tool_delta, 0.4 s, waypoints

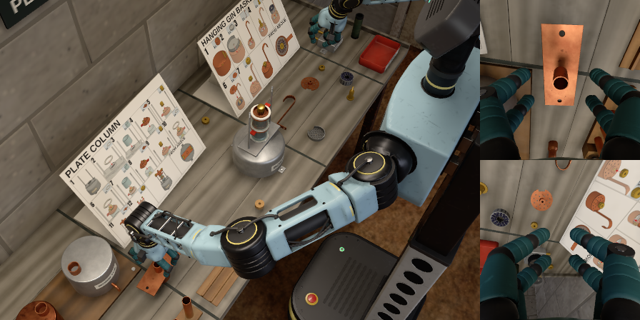R 259 1117 1263, -22 94 25, -96 -26 14, 22, tips 19 -19 131, 19 19 131, -19 19 131, -19 -19 131. L -217 1266 567, 0 100 0, 90 0 -43, 66, tips 19 41 131, 19 -41 131, -19 -41 131, -19 41 131. Base. Camera 1358, 0 82 58, 100 0 0

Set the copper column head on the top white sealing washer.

R500500500500500500501t500500500i500500500m500500500r500500500 L500500551500500503499t500499500i500500500m500500500r500500500 B500500500
